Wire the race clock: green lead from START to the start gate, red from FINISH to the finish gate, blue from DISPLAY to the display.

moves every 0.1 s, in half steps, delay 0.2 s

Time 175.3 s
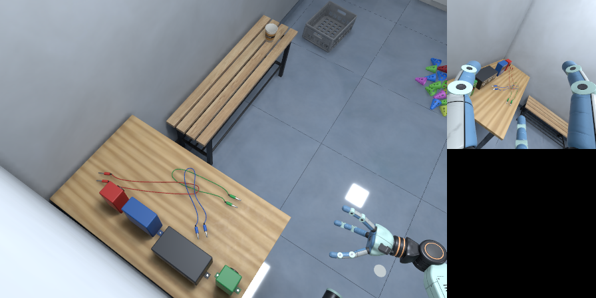C562 R592755318407514534534497594142t500418647i571541647m429541647e656737211

hold
R500496500
R500486500e503486501
R500472500e504472499
R500462500e504464499
R500452500e504462499
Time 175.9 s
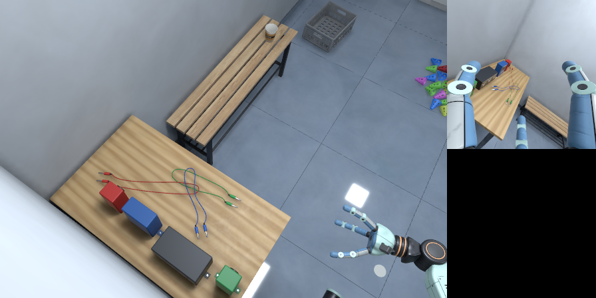C562 R592752318407514534534497594142t500418647i571541647m429541647e656734211

R500450500e504460499
R500454500e504460499
R498458501e503460501
R498458501e503460501
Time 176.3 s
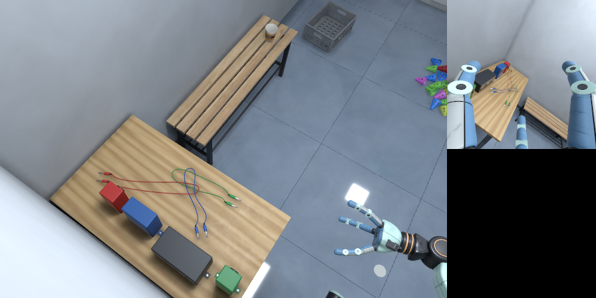C562 R592741318407514534534497594142t500418647i571541647m429541647e657725211

R500458500e503460501
R500460500e502460499
R500460500501500502500e503458501
R500460500e503458501
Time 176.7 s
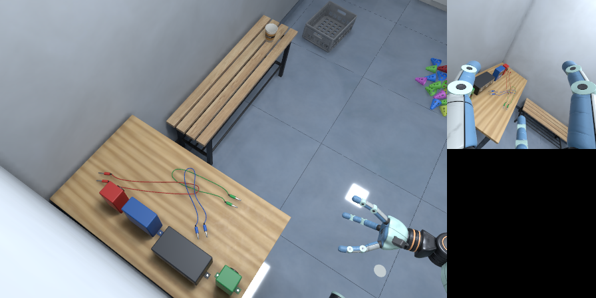C562 R592732318407514534534497594142t500418647i571541647m429541647e658716211

R500460500e503456501
R500462500e504456502
R500464500e506456501
R498474501499500498500e507458503
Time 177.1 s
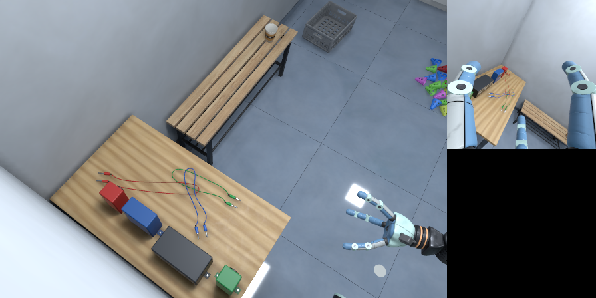C562 R592723318407513534534497594142t500418647i571541647m429541647e658707211

Re504470502
hold
hold
hold
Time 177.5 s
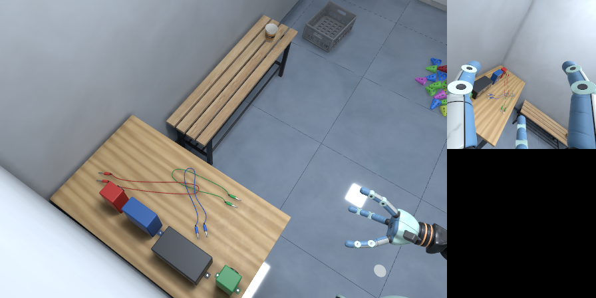C562 R591720318407514534533497594142t500418647i571541647m429541647e659700211

hold
hold
hold
hold
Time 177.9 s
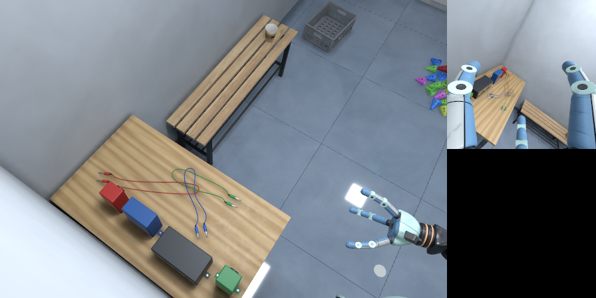C562 R592720318407514534533497594142t500418647i571541647m429541647e659701211

hold
hold
hold
hold
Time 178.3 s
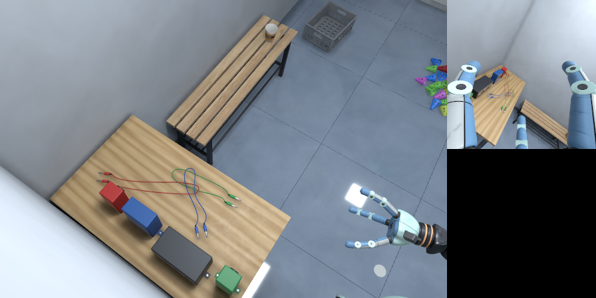C562 R592720318407514534533497594142t500418647i571541647m429541647e659701211

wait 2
R500500500
R502506503500502493500t500511500i491495500m509495500
R507518507501504480500t500512500i490494500m510494500
R512538518501508466500t500511500i491495500m509495500
R518564534498512455500t500507499i491495499m509495499
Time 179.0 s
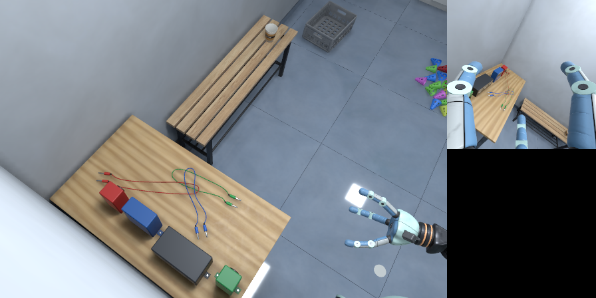C562 R592722318408520535535494594130t500427647i563537647m437537647e659701211

R523584545495512450500t500506500i491495500m509495500
R526594552493512451500t500505500i497498500m503498500
R527600557493512454500t500506500i496498500m504498500
R527602554492510457500t500502501i490494500m510494500
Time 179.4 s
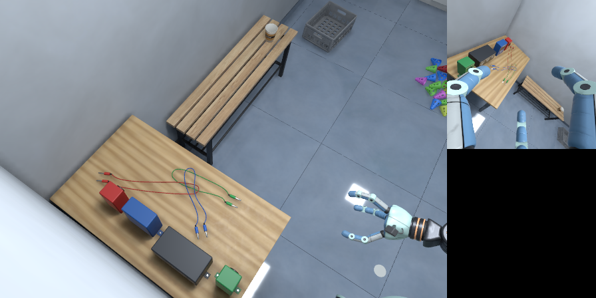C562 R598740328424550541538483591111t500435647i554531647m446531647e661699218

R527604554492508460500t500498500i498499500m502499500
R528604556493506461500t500502500
R528604556495504460500i503502500m497502500
R527602554499502460500
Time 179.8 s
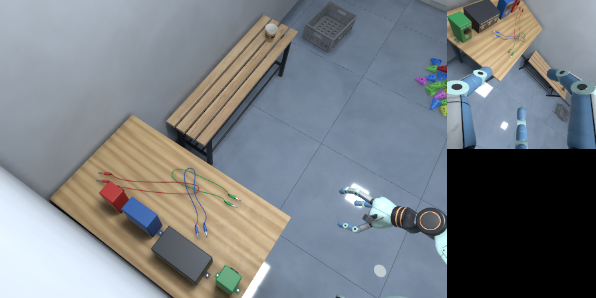C562 R604763340445573542537476590104t500437647i551529647m449529647e659695233

R527604554501498458500
R527604554505494458500
R527596550509492457500
R523578540513488462500
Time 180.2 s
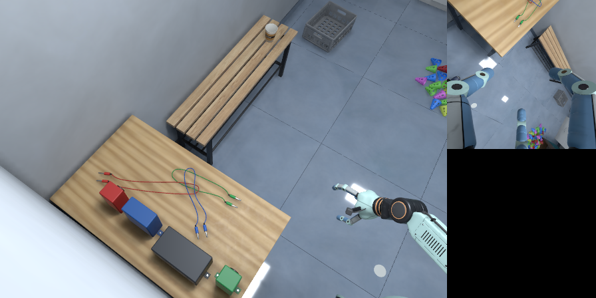C562 R611786353469586542526465590103t500440647i552530647m448530647e654695252

R515554526512488472500
R507526510
hold
hold
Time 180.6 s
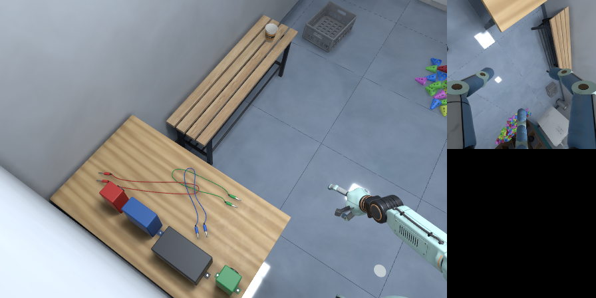C562 R614798359483587546511455589103t500440647i552530647m448530647e650697262

hold
E499507
E494529
E488558
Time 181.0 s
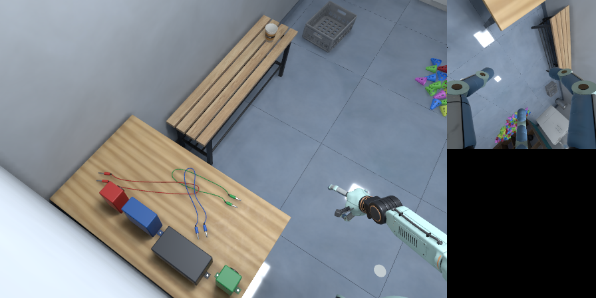C562 R614798359483587547512455588103t500440647i552530647m448530647e650696262

E483581
E482585
E486566
hold
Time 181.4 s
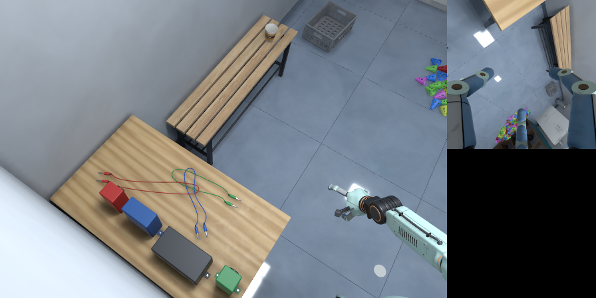C562 R614798359483587547512455588103t500440647i552530647m448530647e650696262

hold
hold
hold
hold
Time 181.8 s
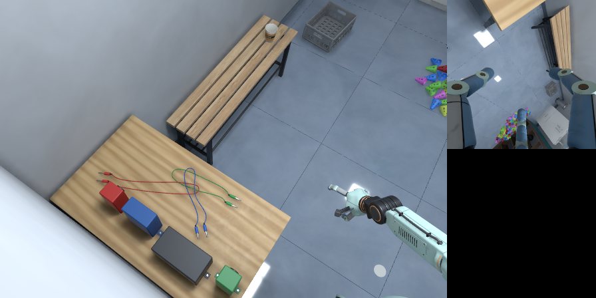C562 R614798359483587547512455588103t500440647i552530647m448530647e650696262

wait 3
B500499501
B501497502
R501500502 B501496503
B501495505
B502493506
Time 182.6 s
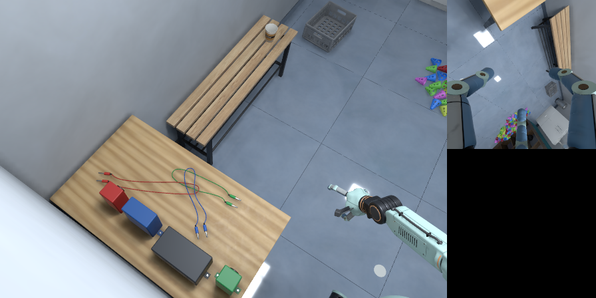C562 R614798360483587547511455588103t500440647i552530647m448530647e650696263

B502492507
B502490507
B503489509
B503488510
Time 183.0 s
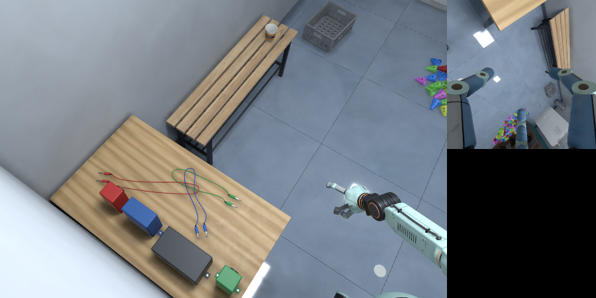C562 R613798362482587546509455589103t500440647i552530647m448530647e651696266

B504487511
B504486512
B504484513
B504483514
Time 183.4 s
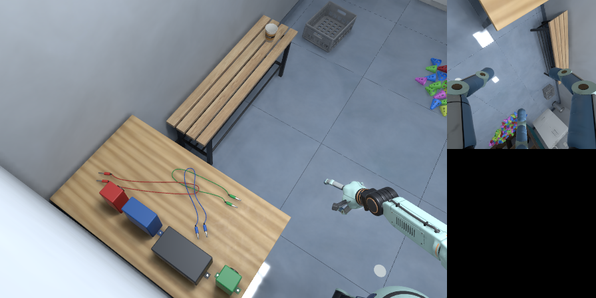C562 R611798366480587546506455589103t500440647i552530647m448530647e652696271

B505481515
B505480516
B506479517
B506478518
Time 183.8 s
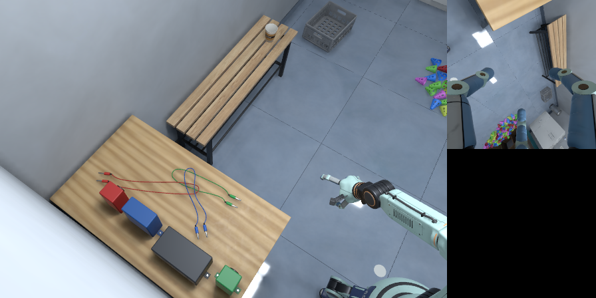C562 R608798372478587545502455589103t500440647i552530647m448530647e654696279

B506477519
B506476520
B507475521
B507474522
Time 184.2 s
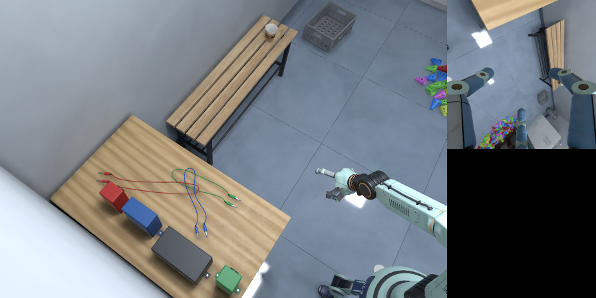C562 R604798379476587543497455589103t500440647i552530647m448530647e655696289

B508473523
B508472523
B508471524
B508470525
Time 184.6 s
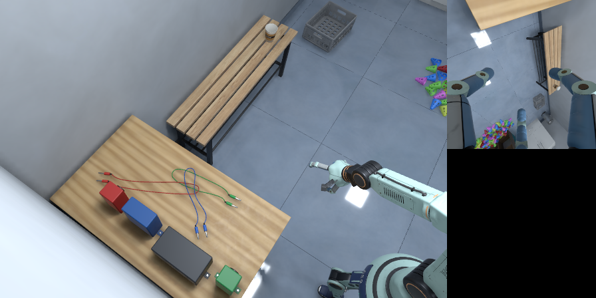C562 R599798386473587542491455589103t500440647i552530647m448530647e656696300

B508469526
B509468526
B509467527
B509467528
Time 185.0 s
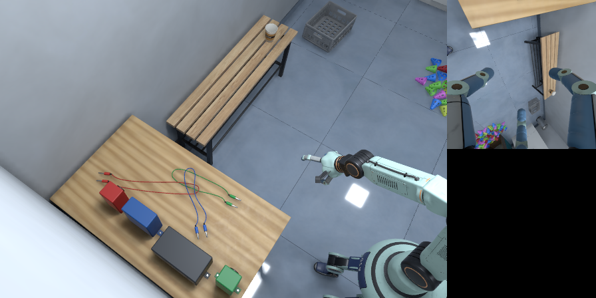C562 R593798395470587539484455588103t500440647i552530647m448530647e656696313

B510466529
B510465529
B510464529
B510464530
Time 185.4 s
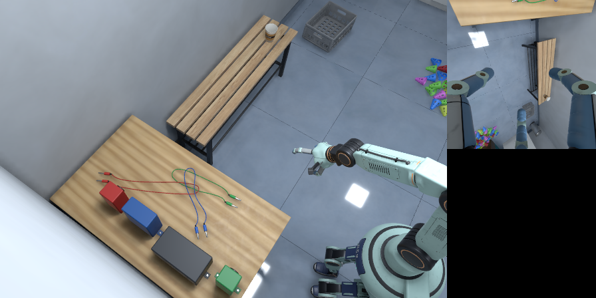C562 R584798403466587536476455586103t500440647i552530647m448530647e655696328

B510463531
B510463531
B511462531
B511462532
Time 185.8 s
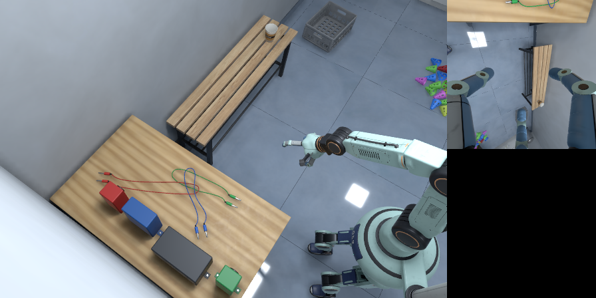C562 R575798412463587533468455583103t500440647i552530647m448530647e652696343

B511461532
B511461532
B511460533
B511460533
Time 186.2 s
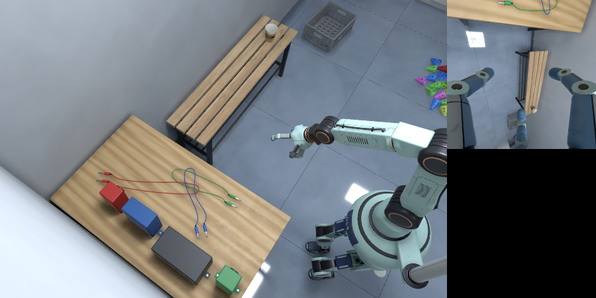C562 R564798420460587529460455580103t500440647i552530647m448530647e648696359

B511460533
B511460533
B511460533
B512460533
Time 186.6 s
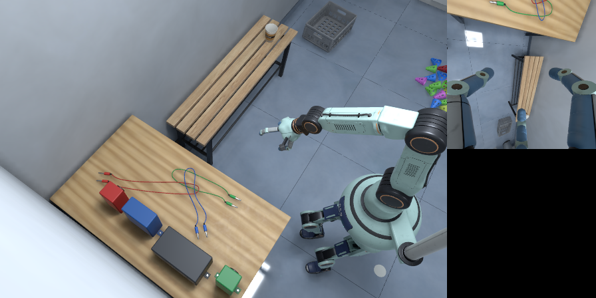C562 R552798427457587525452455575103t500440647i552530647m448530647e642696375

B512460534
B511460534
B511459534
B512459534
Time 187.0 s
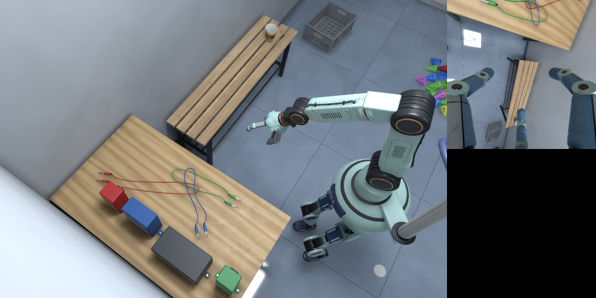C562 R539798432455587520445455570103t500440647i552530647m448530647e634696390

B512460533
B511460533
B511461533
B511460533
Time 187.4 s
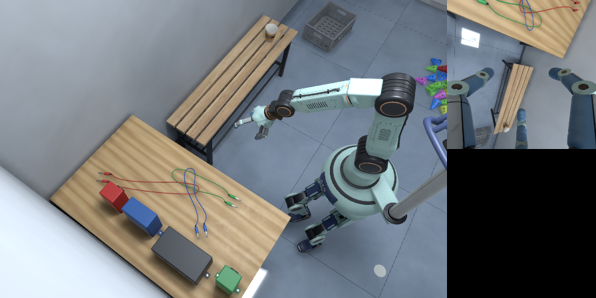C562 R526798437453587516438455564103t500440647i552530647m448530647e624696405

B511461532
B511461532
B511462532
B511461532
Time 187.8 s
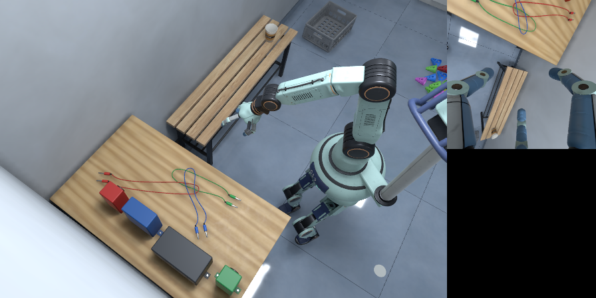C562 R513798440452587511432455557103t500440647i552530647m448530647e614696418

B510462531
B510462531
B510463531
B510464530
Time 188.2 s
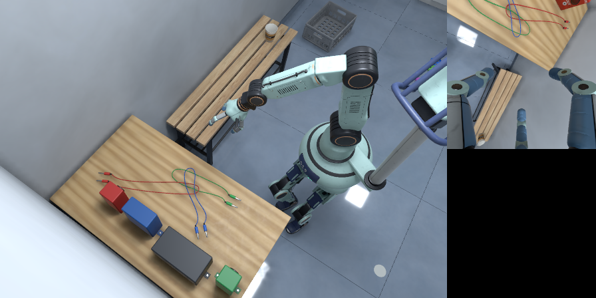C562 R500798442451587506426455550103t500440647i552530647m448530647e603696429

B510465529
B510466529
B510466528
B509467528
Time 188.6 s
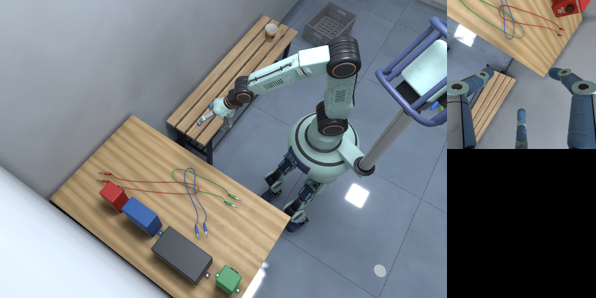C562 R488798442450587502422455543103t500440647i552530647m448530647e591696439

B509468527
B509468526
B508469525
B508470525
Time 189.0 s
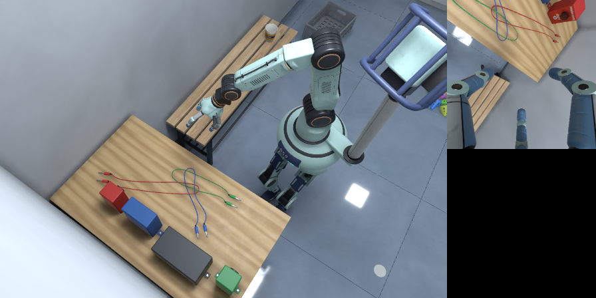C562 R476798441450587497419455537103t500440647i552530647m448530647e579696447

B508471524
B508472523
B507473522
B507474522
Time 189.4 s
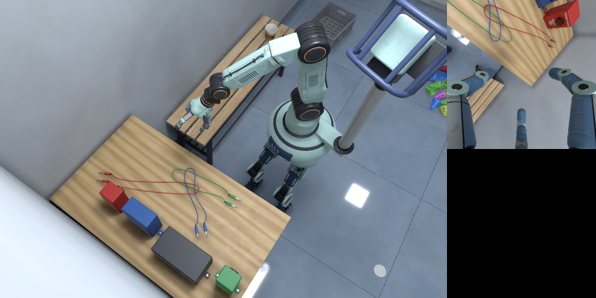C562 R466798440451587494416455531103t500440647i552530647m448530647e569696453

B507475521
B506476520
B506477519
B506478518
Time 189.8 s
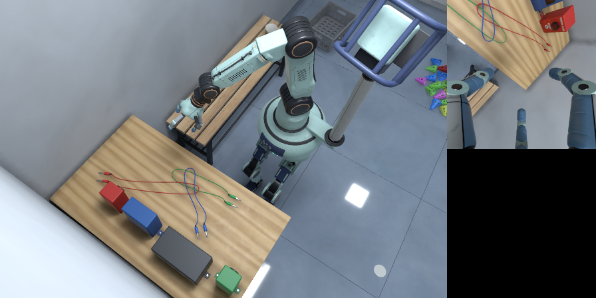C562 R458798438451587491414455525103t500440647i552530647m448530647e559696458

B506479517
B505481516
B505482515
B504483514
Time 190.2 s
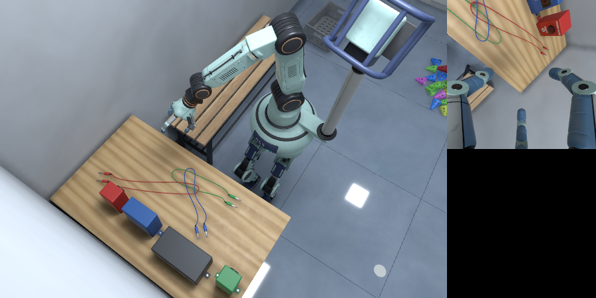C562 R451798436452587488413455521103t500440647i552530647m448530647e551696462

B504484513
B504486512
B504487511
B503488510
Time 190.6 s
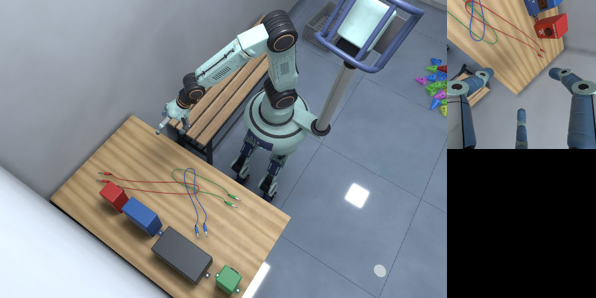C562 R446798434452587486412455517103t500440647i552530647m448530647e545696464

B502489509
B502491507
B502492506
B502494505
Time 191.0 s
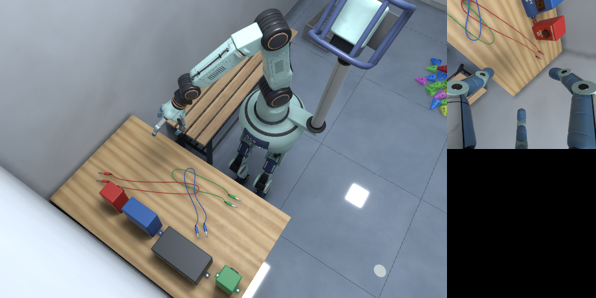C562 R442798433453587485412455515103t500440647i552530647m448530647e540696465

B502495505
B501496503
B500497502
hold
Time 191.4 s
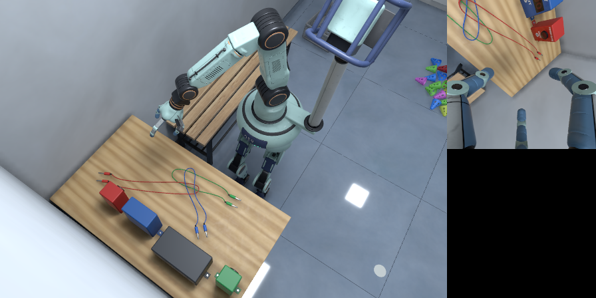C562 R440798432453587484412455513103t500440647i552530647m448530647e538696466

hold
hold
hold
hold
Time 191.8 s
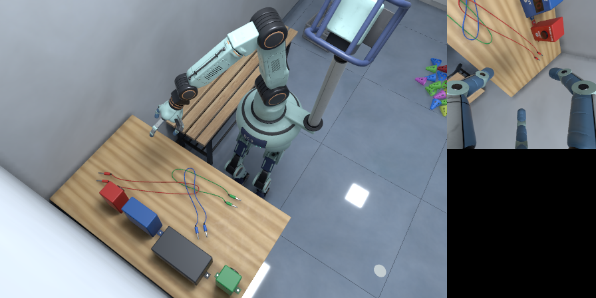C562 R440798432453587484412455513103t500440647i552530647m448530647e538696466

R507506499506490498500t500504500i498499500m502499500
R517512496510476494500t500513500i491494500m509494500
R528524487515462490500i491494500m509494500
R537536476518450484500i490494500m510494500
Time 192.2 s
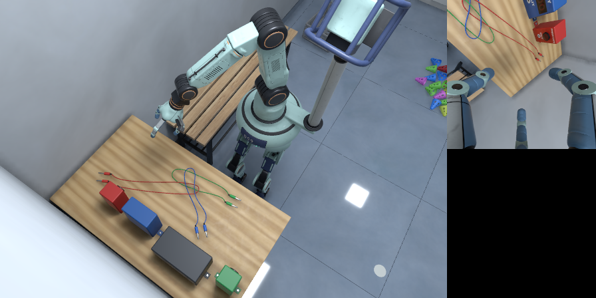C562 R442799432456588484410456504097t500445647i549529647m451529647e538697466

R550550463520440480500t500503500i490494496m510494496
R558562453517434477500t500503500i490494492m510494492
R562570447513432475500t500510493i490494489m510494489
R566572441512432474500t500512489i490494489m510494489
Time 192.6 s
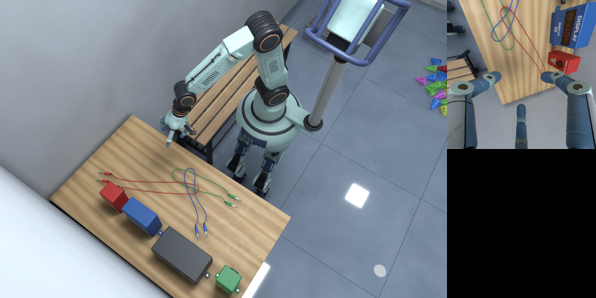C562 R453810425476596483414471459070t500453647i536520643m464520643e532698463

R566576438509432474500t500512487i490495493m510495493
R566580436505432472500t500510491i490495496m510495496
R566582436499432472500t500507496i494497499m506497499
R567582437498434473500t500505499i495497500m505497500
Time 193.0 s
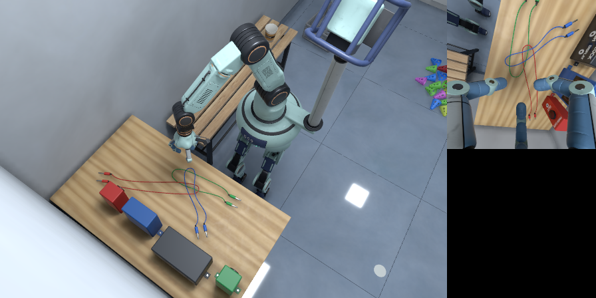C562 R469827411504599486442491419042t500469634i524514633m476514633e519705452

R567582437495434473500t500504500
R566584436489432472500t500506500
R562584437484434472500t500503498i494496497m506496497
R558580442481436472500t500503500i500500499m500500499
